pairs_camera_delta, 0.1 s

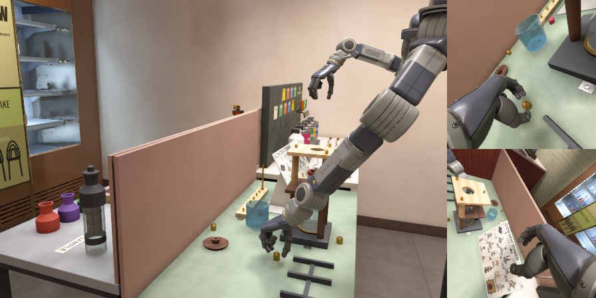R 418 -224 1487, -1 98 21, -95 5 -32, 51, tips 16 13 125, 24 79 125, 7 80 125, -10 40 66, -22 39 59. L 165 312 1080, -1 98 21, 72 15 -68, 35, tips 15 -22 124, 24 -72 125, 6 -72 125, -10 -40 66, -22 -39 59. Base. Camera 559, 1 -98 -21

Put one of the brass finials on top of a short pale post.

R: position x=+0 y=+0 z=+0 thumb thumb_x=+0 thumb_y=+0 thumb_z=+0 index index_x=+0 index_y=+0 index_z=+0 ring ring_x=+0 ring_y=+0 ring_z=+0 little little_x=+1 little_y=+0 little_z=-1 | L: position x=+0 y=+12 z=+3 grip=-7 thumb thumb_x=+0 thumb_y=-3 thumb_z=+0 index index_x=+0 index_y=+4 index_z=+0 middle middle_x=+0 middle_y=+4 middle_z=+0 ring ring_x=+0 ring_y=+0 ring_z=+0 little little_x=+0 little_y=+0 little_z=+1 | base forward=+0 left=+0 turn_left=+0.0
